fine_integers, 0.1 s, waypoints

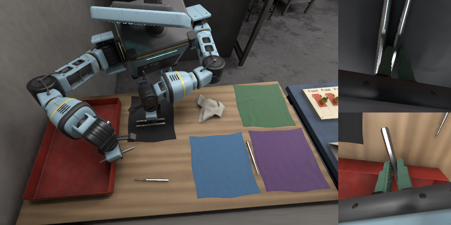R 554 -341 944, 0 0 -100, 100 3 0, 11. L 417 -151 869, 0 -1 -100, -95 30 -1, 11. Base. Camera 819 -199 1597, -48 16 -86, 38 92 -4
55370,-34104,94429,21808,22552,-32,1126,41723,-15102,86861,18538,-25353,132,1129,0,0,0

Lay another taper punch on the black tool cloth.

55308,-34047,94480,21731,22622,-30,0,41709,-15095,86797,18445,-25379,166,38,0,0,0
